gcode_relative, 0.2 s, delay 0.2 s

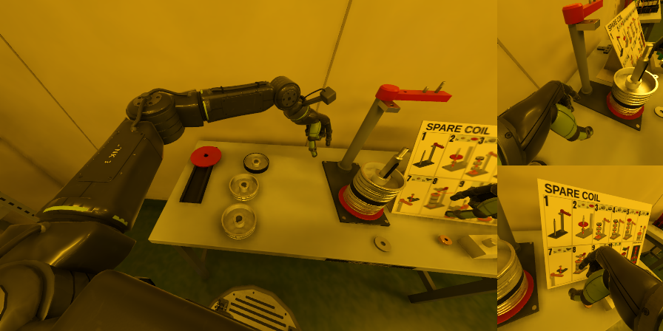R 477 -422 134, 27 31 -91, 88 -47 10, 29, tips 15 16 124, 15 77 126, 6 43 74, -10 41 66, -22 40 59. L 558 -76 181, -22 -38 -90, -86 51 -1, 40, tips 15 -9 125, 15 -85 125, 6 -44 74, -10 -40 66, -22 -39 60. Base. Head 17 45. Camera 99 22 514, 67 21 -71, 30 -95 0

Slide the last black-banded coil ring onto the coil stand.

T1 G91 G1 X0.0 Y0.0 Z0.0 A0.0 B0.0 C0.0 S28.7
T2 G91 G1 X8.1 Y44.8 Z-14.8 A-0.1 B0.1 C1.0 S40.0
